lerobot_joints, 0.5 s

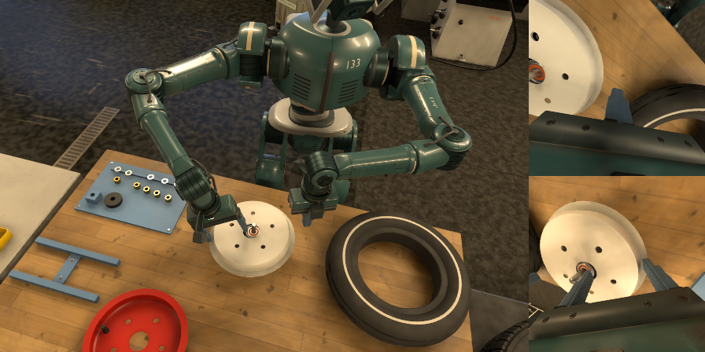R joints 94 51 -102 89 -71 74 22, 493 -227 90, -7 30 -95, 21 -93 -31, 88. L joints 90 11 -92 87 -89 87 -89, 447 -21 105, -1 -1 -100, -25 97 -1, 0. Torso joints 400. Base. Camera 981 -126 894, -65 -2 -76, -8 100 5
{"right_j1.pos": 93.6, "right_j2.pos": 50.5, "right_j3.pos": -101.9, "right_j4.pos": 89.1, "right_j5.pos": -70.8, "right_j6.pos": 73.9, "right_j7.pos": 21.7, "right_grip.pos": 80, "left_j1.pos": 90.1, "left_j2.pos": 10.7, "left_j3.pos": -92.3, "left_j4.pos": 86.9, "left_j5.pos": -89.1, "left_j6.pos": 87.3, "left_j7.pos": -89.5, "left_grip.pos": 0, "t1.pos": 399.9, "forward.pos": 0.0, "left.pos": 0.0, "turn_left.pos": 0.0}

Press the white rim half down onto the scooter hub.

{"right_j1.pos": 89.4, "right_j2.pos": 53.3, "right_j3.pos": -97.1, "right_j4.pos": 83.6, "right_j5.pos": -59.7, "right_j6.pos": 74.6, "right_j7.pos": 11.8, "right_grip.pos": 80, "left_j1.pos": 86.9, "left_j2.pos": 4.9, "left_j3.pos": -94.3, "left_j4.pos": 80.2, "left_j5.pos": -91.5, "left_j6.pos": 84.6, "left_j7.pos": -90.3, "left_grip.pos": 0, "t1.pos": 399.9, "forward.pos": 0.1, "left.pos": 0.0, "turn_left.pos": 0.0}
